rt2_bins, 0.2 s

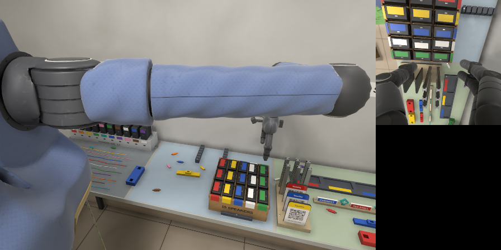R 547 -816 245, 1 0 -100, 97 -23 1, 99, tips 0 -62 177, 15 60 178, -15 60 178. Base. Camera -378 -494 923, 86 4 -51, 4 -100 -1

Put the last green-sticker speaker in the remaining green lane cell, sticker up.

0 111 150 154 128 128 128 87 128 128 128 128 128 128 128 128 128 128 128 128
